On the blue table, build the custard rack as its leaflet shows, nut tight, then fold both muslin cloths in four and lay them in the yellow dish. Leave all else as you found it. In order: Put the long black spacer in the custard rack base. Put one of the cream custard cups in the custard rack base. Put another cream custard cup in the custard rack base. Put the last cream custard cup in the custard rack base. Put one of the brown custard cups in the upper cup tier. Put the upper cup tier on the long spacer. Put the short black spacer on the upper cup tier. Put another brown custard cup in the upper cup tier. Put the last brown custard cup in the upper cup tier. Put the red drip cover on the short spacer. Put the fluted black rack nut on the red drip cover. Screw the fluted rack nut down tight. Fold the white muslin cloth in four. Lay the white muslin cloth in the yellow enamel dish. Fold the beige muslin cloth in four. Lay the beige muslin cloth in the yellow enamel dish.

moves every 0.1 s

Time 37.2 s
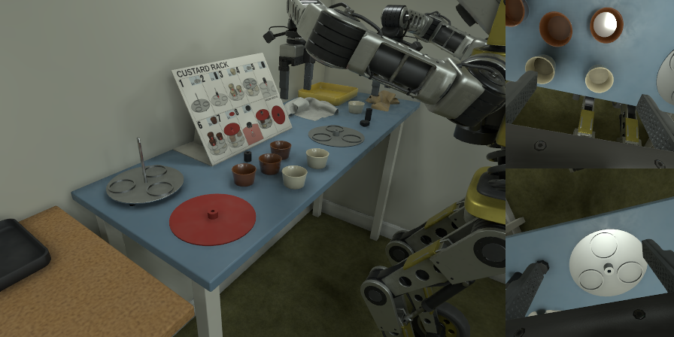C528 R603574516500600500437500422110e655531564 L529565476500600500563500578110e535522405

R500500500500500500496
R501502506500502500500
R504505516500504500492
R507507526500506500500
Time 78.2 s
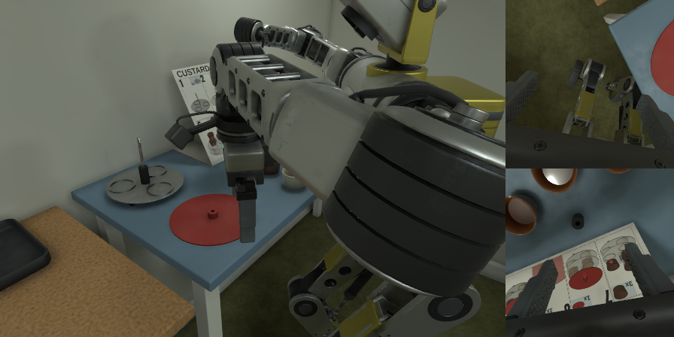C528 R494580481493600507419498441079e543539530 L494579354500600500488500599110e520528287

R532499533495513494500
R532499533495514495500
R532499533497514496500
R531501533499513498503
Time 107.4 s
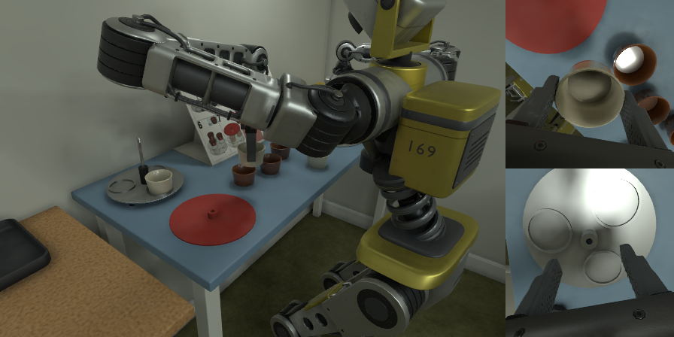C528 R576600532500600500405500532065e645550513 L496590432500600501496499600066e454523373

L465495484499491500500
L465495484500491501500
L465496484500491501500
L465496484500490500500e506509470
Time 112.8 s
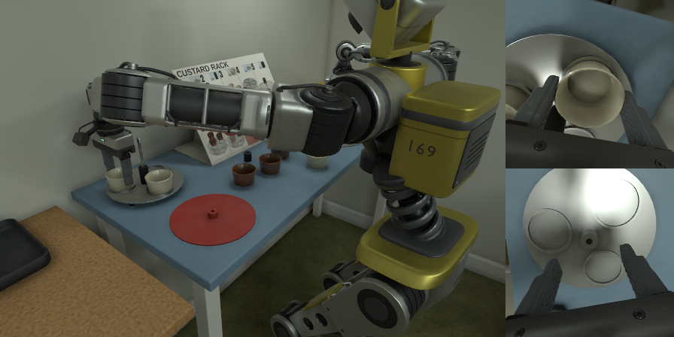C528 R576600532500600500405500532065e645550513 L413610438499600500422499562066e450540378

hold
L500500500500500500520
hold
hold
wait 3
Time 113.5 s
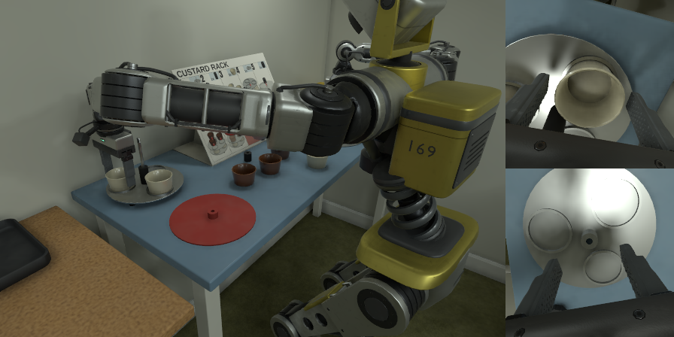C528 R576600532500600500405500532065e645550513 L413610438499600500422499562086e450540378

L499490500
L499478499
L499467498
L499461498
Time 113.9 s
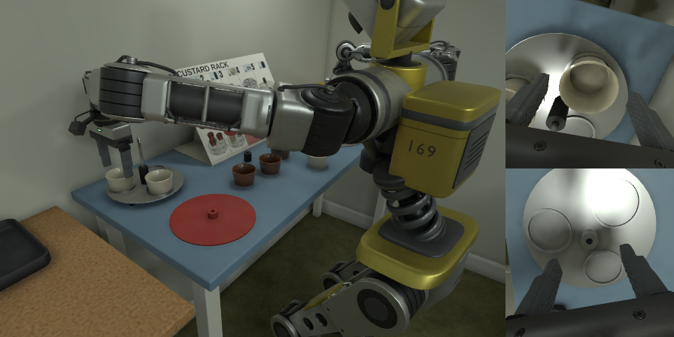C528 R576600532500600500405500532065e645550513 L413604438499600500422499562086e451537377

L500458497
L504459493500501500500
L512466486500506499500
L519474480500511499500
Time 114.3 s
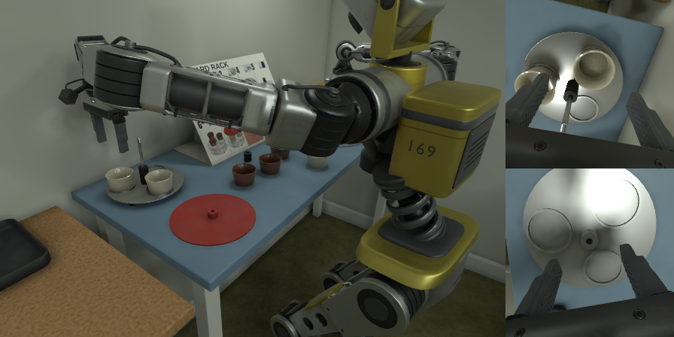C528 R576600532500600500405500532065e645550513 L415584435500600501424499565086e452531372

L526482476500515500500
L532488477499516500500e506497466
L536494485499514499500e506498474
L540498495500512499503
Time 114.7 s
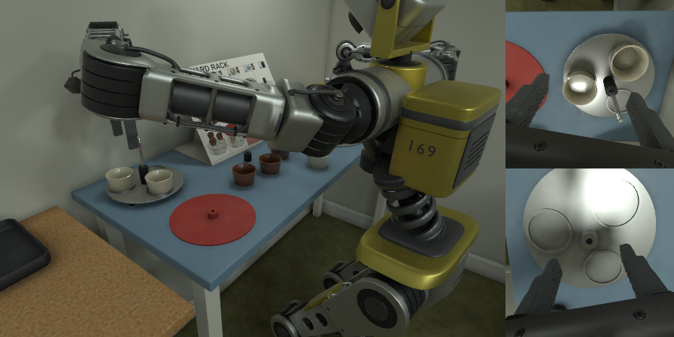C528 R576600532500600500405500532065e645550513 L428578425499600500441499581086e454529358

L541502505500511499500
L541503511500510499500
L541505513499509499500
L541505513500508500500
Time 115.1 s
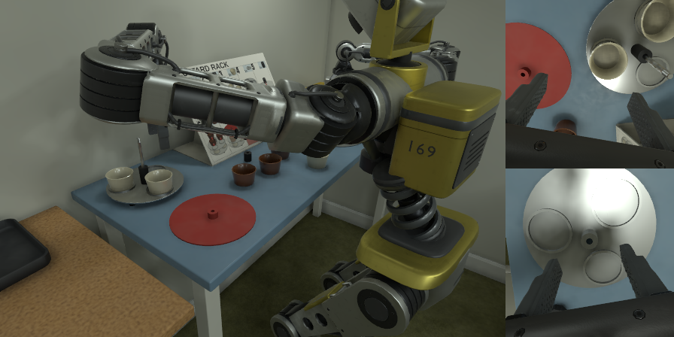C528 R576600532500600500405500532065e645550513 L444579428500600500453500588089e454529357

L541505514500508500500e499493511
L541504514500509499503e499492514
L540504514500509499500e499492516
L540505513500509499500e500491519
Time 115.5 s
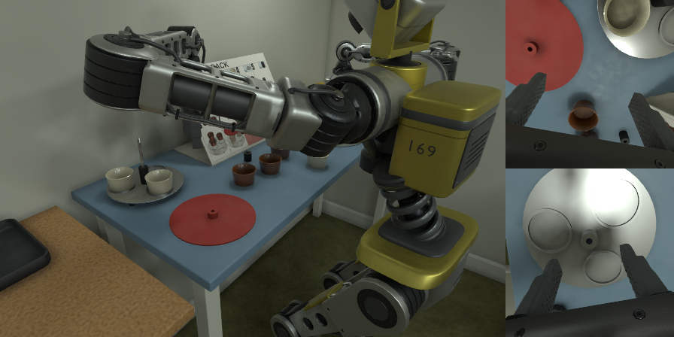C528 R576600532500600500405500532065e645550513 L463581434500600500465500594092e454526363

L541504513500509500500
L541504513500509500503
L540504513500509499500
L540505514500509499500
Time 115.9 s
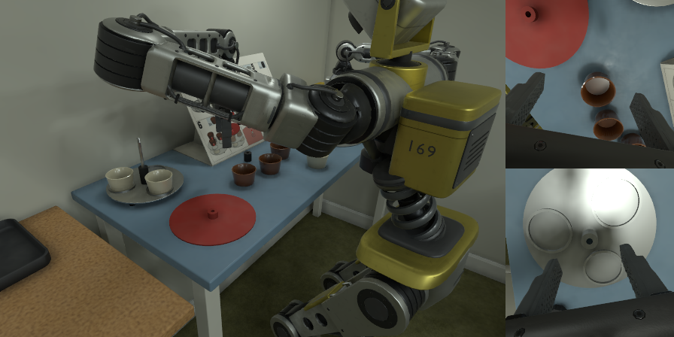C528 R576600532500600500405500532065e645550513 L483583440500600500480500598095e454522374

L540505515500509500500
L539506517501508500500e507491535
L538508518501508499500e510492537
L537509519500507499500
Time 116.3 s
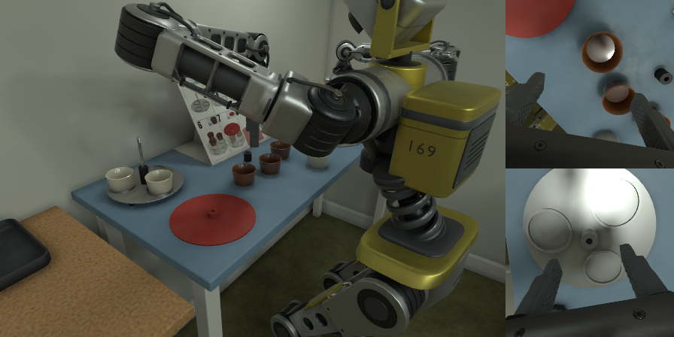C528 R576600532500600500405500532065e645550513 L501586447500600500493500600095e458519390

L536509521500507500500
L536509522500507500500
L536509522500507500500
L535509522501507499500e521500537
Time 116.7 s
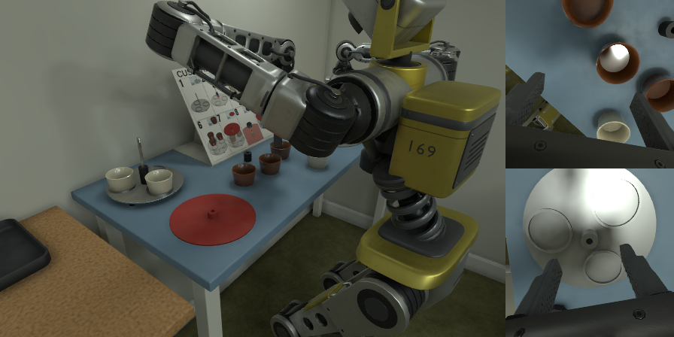C528 R576600532500600500405500532065e645550513 L517590457500600499504501600095e465519409

L535509521501507499500
L536510521500507500500
L536510521500507500500
L535509521501507500500
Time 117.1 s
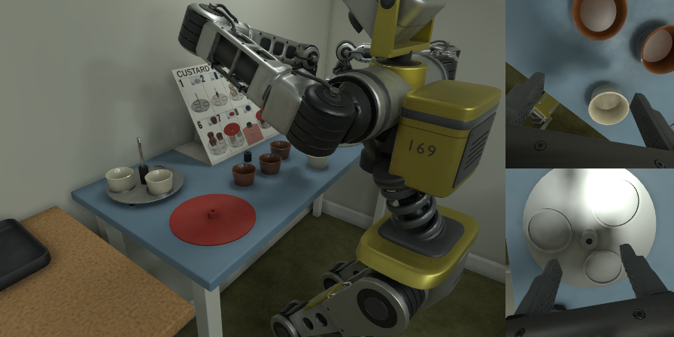C528 R576600532500600500405500532065e645550513 L533594466500600499514501599095e477520425

L531508519501507500500
L528507517500506499500
L521505513500504499500
L514504508
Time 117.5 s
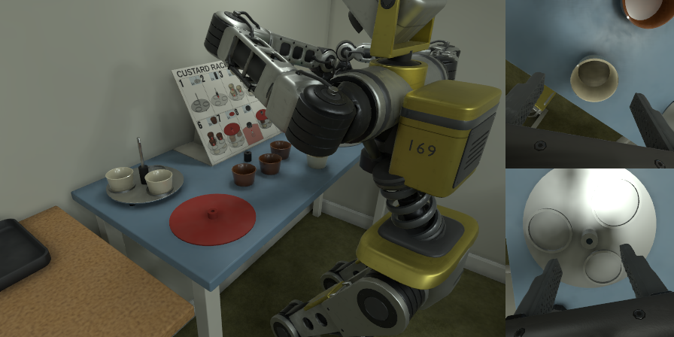C528 R576600532500600500405500532065e645550513 L545597473500600499523500597095e487524434

L507502504501501500500
hold
hold
hold
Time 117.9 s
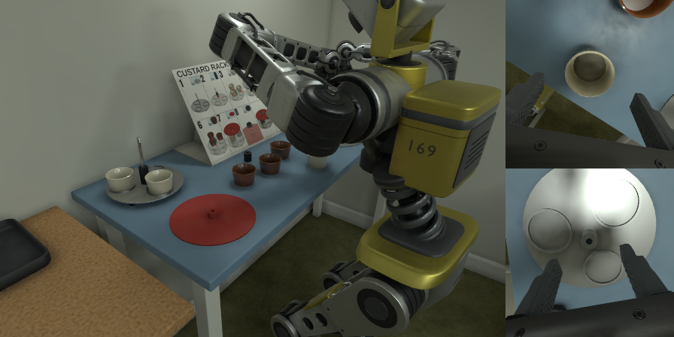C528 R576600532500600500405500532065e645550513 L547598474500600500524500597095e489524436

L500504500
L500508500
L500512500
L500514500
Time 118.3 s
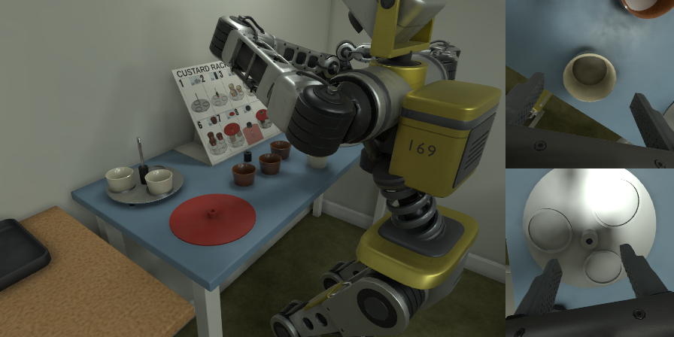C528 R576600532500600500405500532065e645550513 L547602474500600500524500597095e489526436

L500515499
L500515500
L501515500
L500515500e504504503
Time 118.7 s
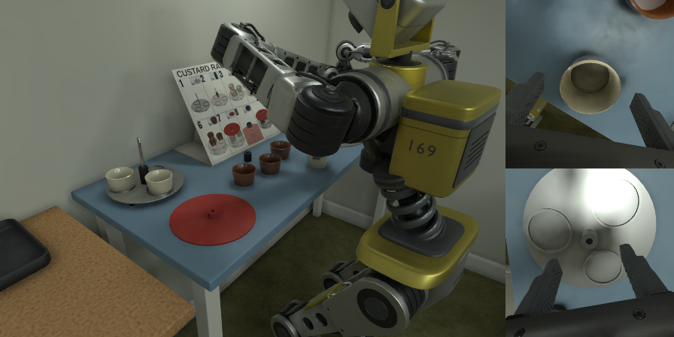C528 R576600532500600500405500532065e645550513 L547609474500600500524500597095e489529438

L500513500
L500511500
L500508500
L500506500
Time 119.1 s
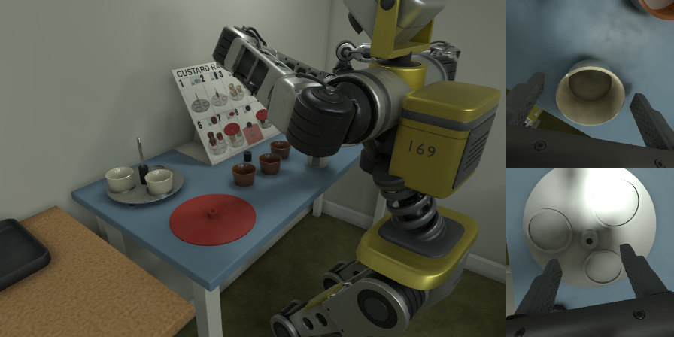C528 R576600532500600500405500532065e645550513 L547613474500600500524500597095e490531438

L500503500
hold
hold
L500500500499500500496
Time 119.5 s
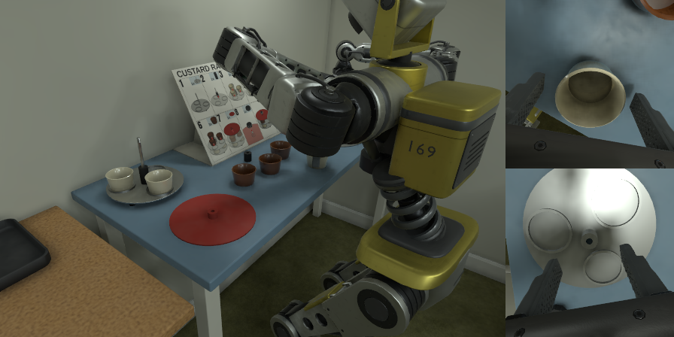C528 R576600532500600500405500532065e645550513 L547614474500600500524500597093e490531439

hold
L500500500500500500496
hold
L500500500500500500496
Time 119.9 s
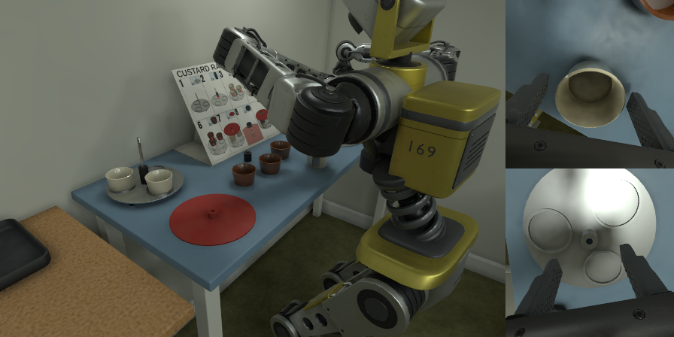C528 R576600532500600500405500532065e645550513 L547614474500600500524500597083e490532439

hold
L500500500500500500496
hold
L500500500500500500496
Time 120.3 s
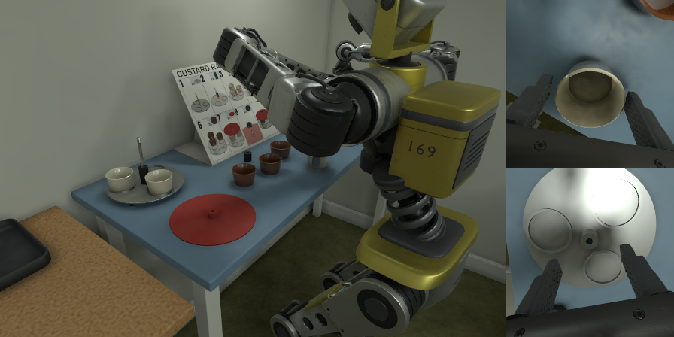C528 R576600532500600500405500532065e645550513 L547614474500600500524500597075e490532439

hold
L500500500500500500496
hold
L500500500500500500496
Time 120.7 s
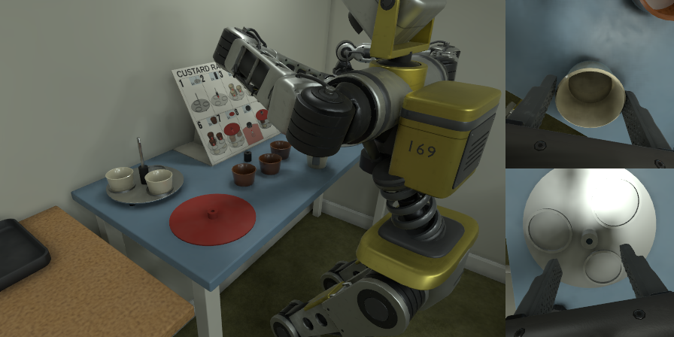C528 R576600532500600500405500532065e645550513 L547614474500600500524500597068e490532439

hold
L500500500500500500496
hold
L500500500500500500496
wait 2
L500490500
L500478500
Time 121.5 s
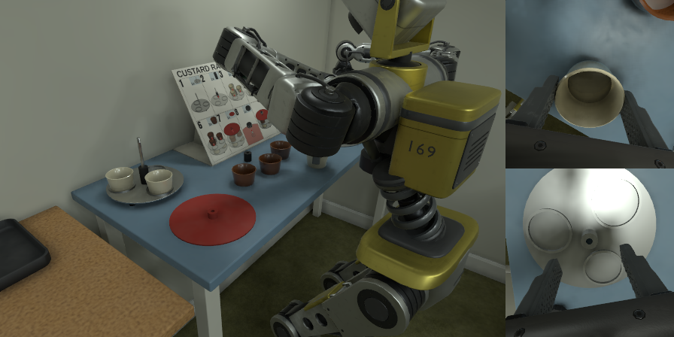C528 R576600532500600500405500532065e645550513 L547613474500600500524500597067e490531438

L500468500
L498463499
L492465497500497500500
L485470494500494500500
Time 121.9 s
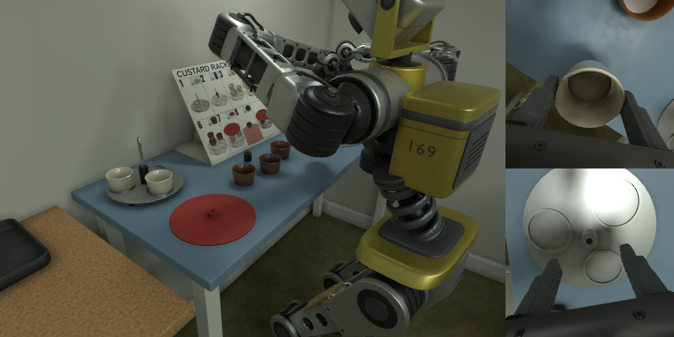C528 R576600532500600500405500532065e645550513 L545597474500600500522500598067e488524434

L477479491500489500500
L471488488500485500500
L466494487500483500500
L465496486499482500500e478491474
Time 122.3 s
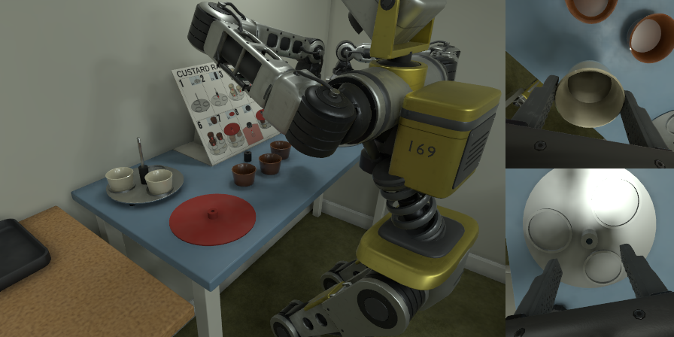C528 R576600532500600500405500532065e645550513 L533591469501600501501499600067e478519425

L464496486499482501500e479492473
L464495486500483501500e479495472
L464496486500483500500e480497470
L464496486500483500500
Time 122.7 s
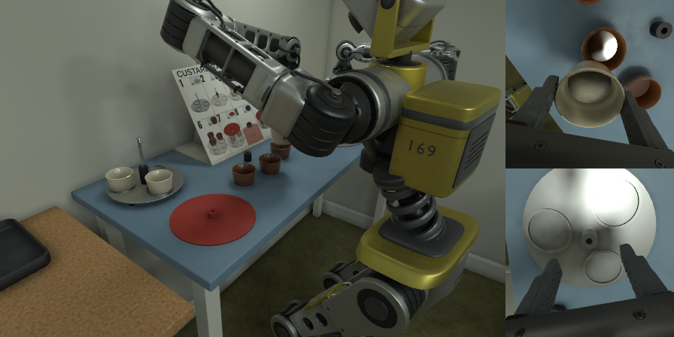C528 R576601532500600500405500532065e645550513 L517589463500600500474500597067e468517412

L464496485500483500500
L465496486500483500500
L464496486499482500500
L464495486499482501500
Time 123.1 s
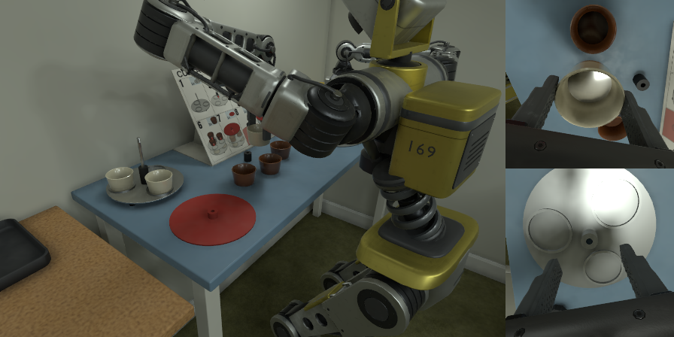C528 R576600532500600500405500532065e645550513 L501587457501600500450500586067e461517398

L464496486500483501500e491499470
L464496488500483500500e493500472
L464497491500483500500
L463498494500483500500
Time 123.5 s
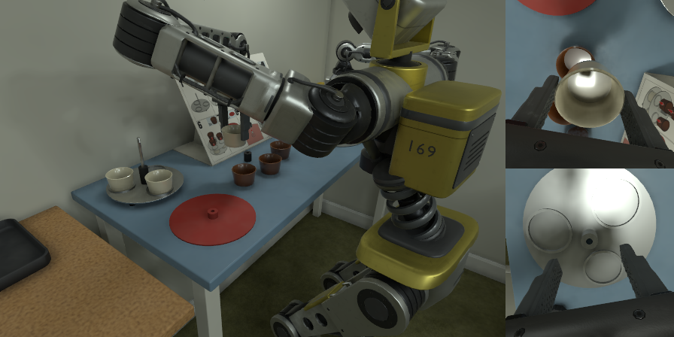C528 R576600532500600500405500532065e645550513 L485586451501600500428500570067e457518386

L463498498500483501500
L463499500500483501500
L463499501500483500500
L462500502500483500500
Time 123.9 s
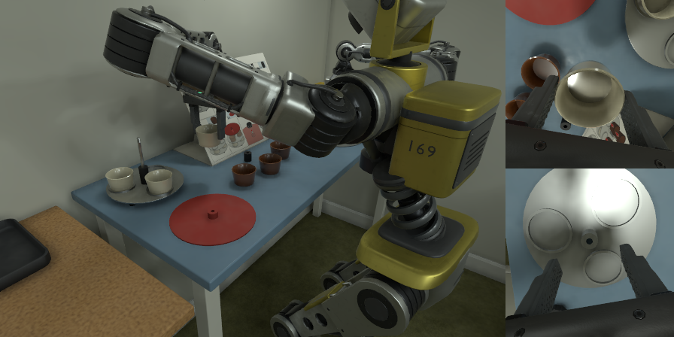C528 R576600532500600500405500532065e645550513 L469585451500600500413500549067e456520380

L462500502500482501500
L462500502500482501500
L463501504500483500500e500501504
L464503506500485500500
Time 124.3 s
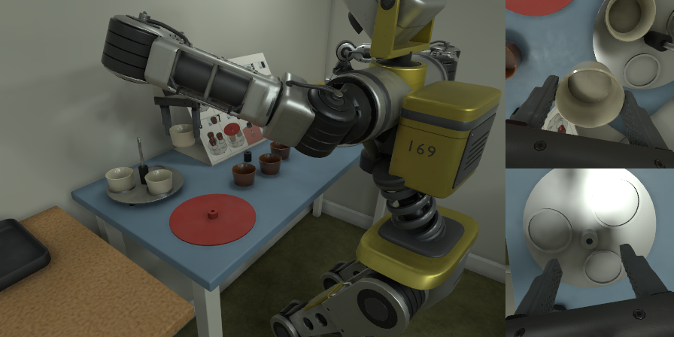C528 R576600532500600500405500532065e645550513 L452586452501600500403500523067e455522381

L464505510500491501500
L464508513
L466511515
L469515514
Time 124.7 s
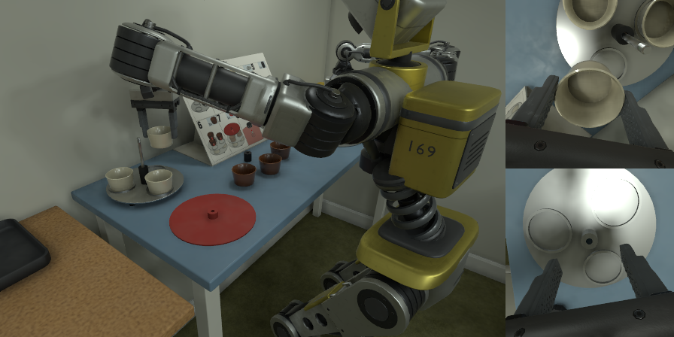C528 R576600532500600500405500532065e645550513 L436589458500600500401500515067e455526389

L479521509
L490525503
L496522499
L499515498
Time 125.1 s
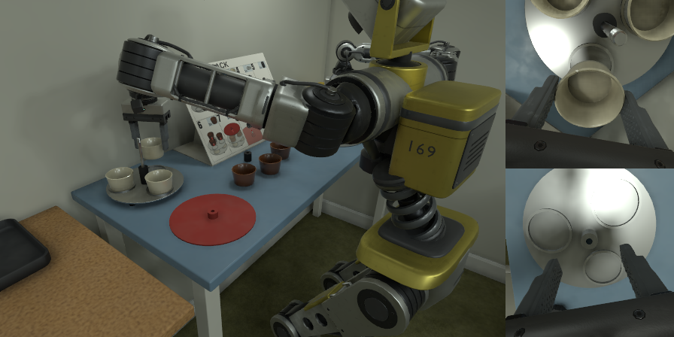C528 R576600532500600500405500532065e645550513 L430599460500600500401500515067e454532393

L500507498
L500502500
hold
hold
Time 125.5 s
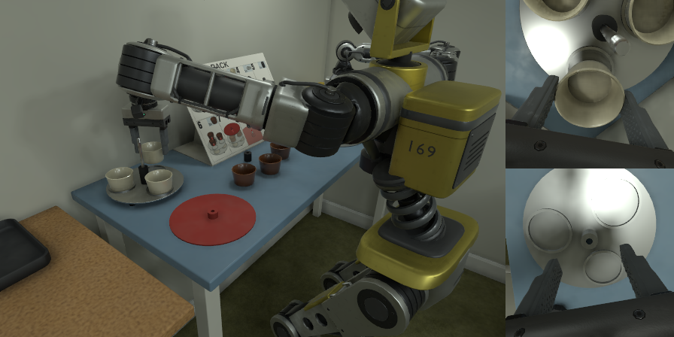C528 R576600532500600500405500532065e645550513 L430601460500600500401500516067e454533393

hold
L500500500
L500502500
L500504499
L500505499
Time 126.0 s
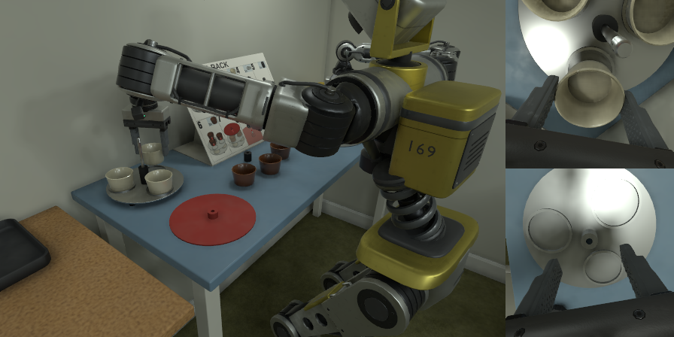C528 R576600532500600500405500532065e645550513 L430602459500600500401500516067e454533393

L500505499
L500505499
L500504499
L500504500501500499500
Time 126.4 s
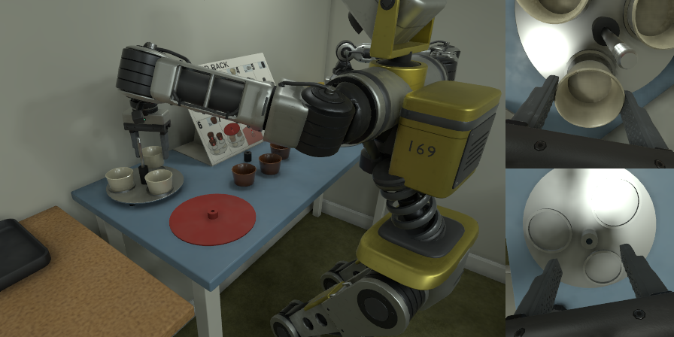C528 R576600532500600500405500532065e645550513 L430604459500600500401500516067e453534392

L500505500
L500505500
L500504500
L500504499
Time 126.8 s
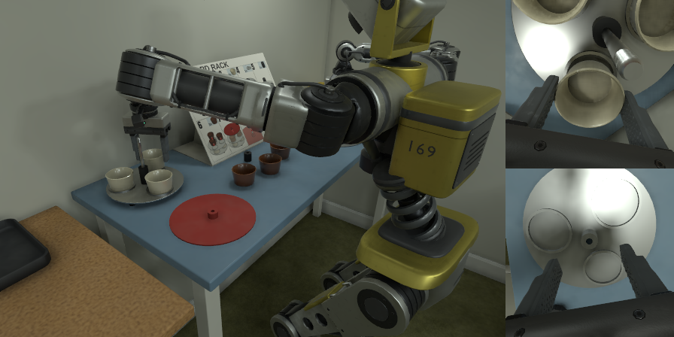C528 R576600532500600500405500532065e645550513 L430606459501600501401500516067e453535392

L500505499
L500505500
L500505500
L500505500
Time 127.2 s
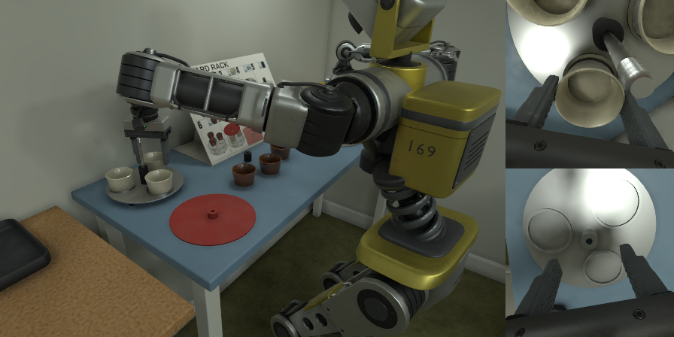C528 R576600532500600500405500532065e645550513 L430609459501600501401500516067e453536392

L500504500
L500503500
L500502500
L500502500e501496503
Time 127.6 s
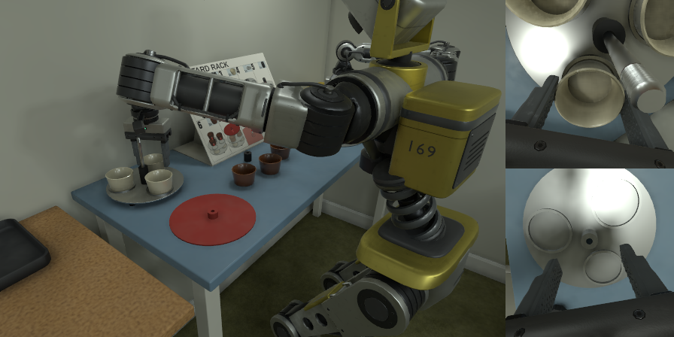C528 R576600532500600500405500532065e645550513 L430610459500600501401500516067e453537392

Le501496503
hold
hold
hold
L500500500
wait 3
L500500500500500500519
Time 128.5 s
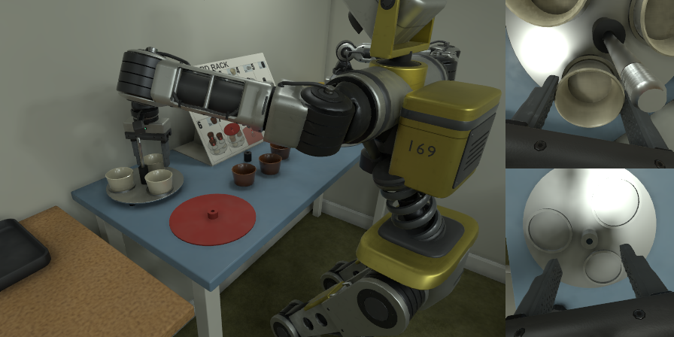C528 R576600532500600500405500532065e645550513 L430610459500600501401500516067e453536393

hold
hold
hold
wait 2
L500491501
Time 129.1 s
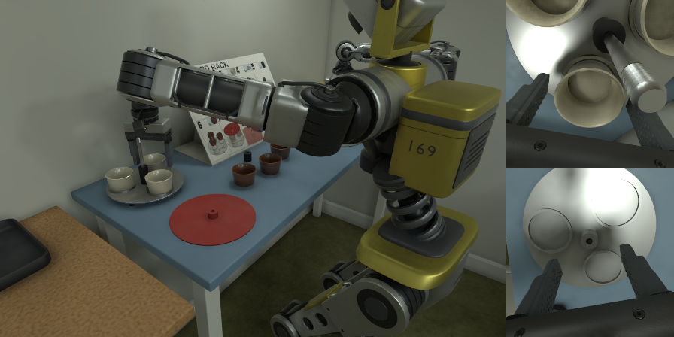C528 R576600532500600500405500532065e645550513 L430610459500600501401500516086e453536393

L500480502
L501469503
L501463503
L503460502
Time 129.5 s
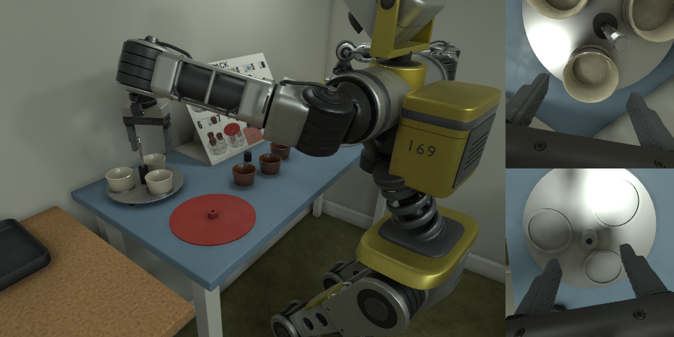C528 R576600532500600500405500532065e645550513 L430598460500600501401500516086e454531393

L508462501
L518468497499505500500
L527476493499510500500
L534484491500512500500e502485483
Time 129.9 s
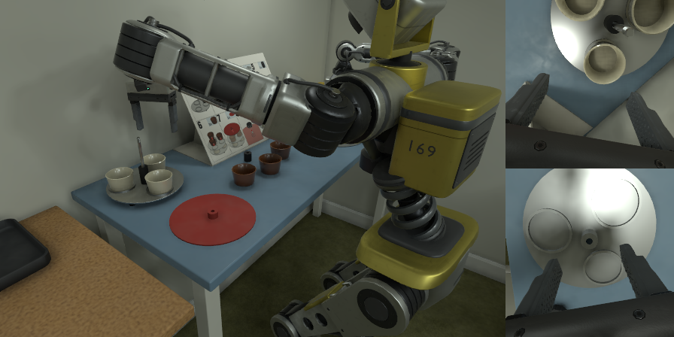C528 R576600532500600500405500532065e645550513 L437583459500600500403500523086e455524389

L537491489500513500500
L538497490499514500500
L539500492499515500503
L539504494500516500500
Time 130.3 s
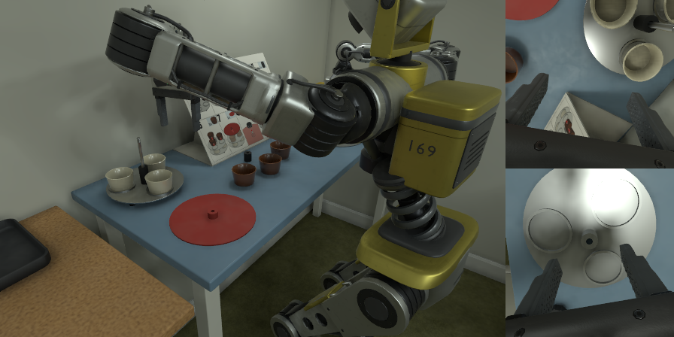C528 R576600532500600500405500532065e645550513 L452581455500600500409500540088e456520383

L539508495500516499500
L539510496500516499500
L539510497500517499505
L539511497500517499500e503497508
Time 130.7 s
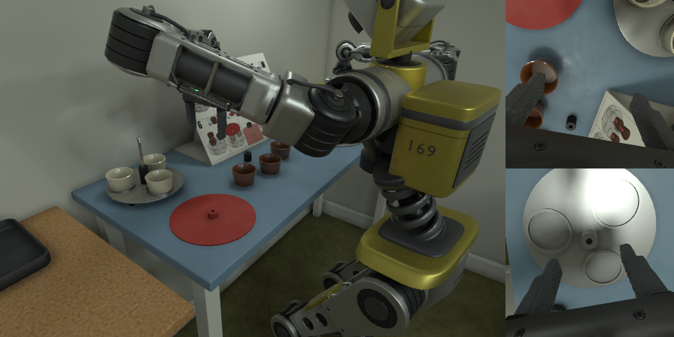C528 R576600532500600500405500532065e645550513 L471585452500600500424500565094e456520382

L539511497499516500500
L539510497500516500500
L537511498500516499503
L527516498500512499500
